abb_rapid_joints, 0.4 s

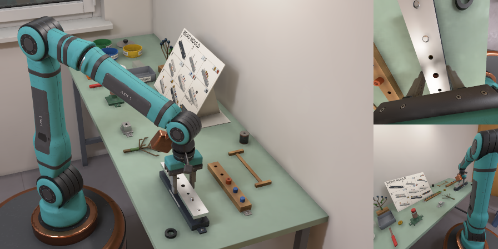R joints 43 -3 117 0 67 -140, 452 -366 53, 0 0 -100, -99 -13 0, 50. Camera 130 -1571 1050, 23 82 -52, 97 -26 1
MoveAbsJ [43.1,-3.0,116.6,0.0,66.5,-140.4], vmax, fine, tool0;
g_MoveTo 49.9;

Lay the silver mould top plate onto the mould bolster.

MoveAbsJ [43.1,-2.7,117.5,0.0,65.3,-140.4], vmax, fine, tool0;
g_MoveTo 39.5;
